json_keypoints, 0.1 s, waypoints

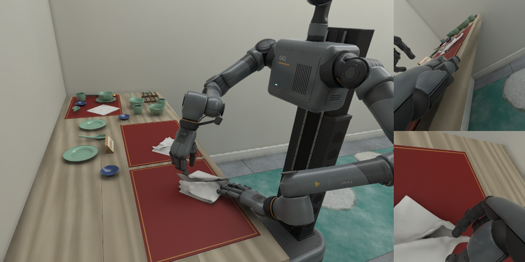R 600 71 857, -22 -14 -97, 81 52 -26, 14, tips 17 25 123, 25 68 125, 6 44 75, -13 40 66. L 462 225 739, 10 -34 -94, -26 90 -35, 28, tips 58 -103 74, 33 -142 96, 6 -153 102, -22 -144 97. Base. Camera 889 706 1319, -40 -81 -42, -90 43 5
{"right": {"points": [626.9, 88.0, 972.3, 586.6, 62.2, 861.0, 614.3, 80.1, 852.0], "thumb": [16.9, 25.4, 123.3], "index": [25.4, 67.9, 125.0], "middle": [5.6, 44.1, 74.8], "ring": [-13.1, 40.3, 66.5]}, "left": {"points": [450.6, 266.1, 851.0, 456.2, 247.0, 730.3, 468.6, 203.9, 747.2], "thumb": [58.2, -103.2, 73.8], "index": [33.3, -142.3, 96.1], "middle": [5.6, -153.0, 101.9], "ring": [-21.9, -144.1, 97.0]}, "base": [0.0, 0.0, 0.000]}

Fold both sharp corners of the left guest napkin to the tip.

{"right": {"points": [629.7, 88.9, 974.3, 588.9, 63.0, 863.1, 617.3, 81.2, 853.9], "thumb": [16.8, 25.1, 123.3], "index": [25.8, 67.9, 125.1], "middle": [5.6, 43.9, 75.3], "ring": [-13.2, 39.9, 66.5]}, "left": {"points": [450.7, 265.1, 849.9, 456.4, 245.9, 729.5, 468.3, 205.7, 744.7], "thumb": [57.9, -102.9, 74.5], "index": [33.4, -142.4, 96.1], "middle": [5.6, -150.0, 104.9], "ring": [-21.8, -143.9, 97.3]}}
